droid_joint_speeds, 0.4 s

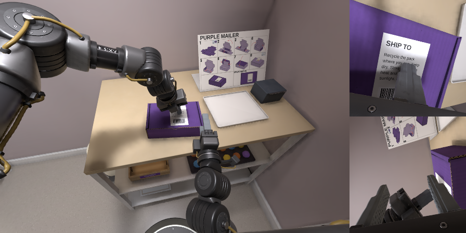R joints -4 -1 -54 139 66 -21 -135, 456 -131 990, 100 -9 -1, -1 -1 -100, 60. L joints 105 1 -119 89 -41 1 3, 581 -53 928, 25 -33 -91, 0 -94 34, 0. Torso joints 715. Base. Head -4 49. Camera 128 -5 1408, 66 -4 -75, -7 -100 0

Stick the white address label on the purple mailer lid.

[-0.01, 0.00, 0.00, 0.00, 0.00, 0.01, 0.00, 0.45, 0.08, 0.03, 0.06, 0.13, -0.06, -0.01, 0.08, 1.00, 0.002, 0.000, 0.000, 0.000, 0.00, 0.00]
